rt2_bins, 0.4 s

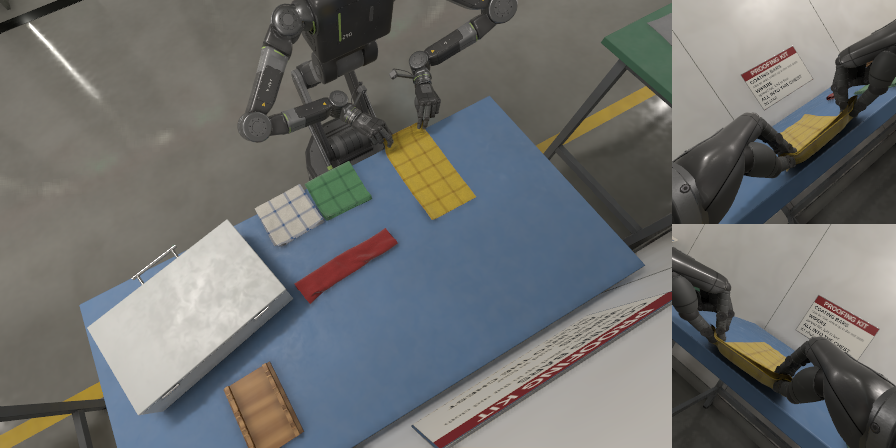R 398 -60 886, 60 32 -74, 70 23 67, 0, tips 15 37 125, 26 48 125, 7 53 127, -10 42 56, -22 42 51. L 396 81 884, 60 -31 -74, -71 23 -67, 0, tips 16 -38 126, 27 -48 125, 7 -49 126, -10 -41 57, -21 -41 52. Base. Camera 1022 -525 2019, -36 13 -92, 47 88 -6

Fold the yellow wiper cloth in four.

0 145 127 152 125 150 128 255 128 128 128 128 128 128 128 128 128 128 128 128 128 128 128 146 128 152 131 151 128 255 128 128 128 128 128 128 128 128 128 128 127 128 128 127 127 128 128 128
